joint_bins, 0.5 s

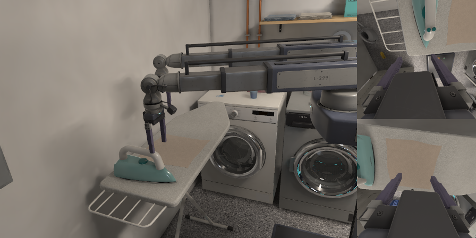R joints -18 193 193 0 -90 18, 800 67 1088, 0 0 -100, 0 -100 0, 80. L joints 21 127 121 0 -90 -22, 654 404 1088, 0 0 -100, -2 -100 0, 80. Torso joints 837. Camera 137 1220 1596, 42 -82 -39, -90 -43 -8

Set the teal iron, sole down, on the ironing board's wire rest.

128 128 128 128 128 128 255 105 157 157 128 129 149 255 128
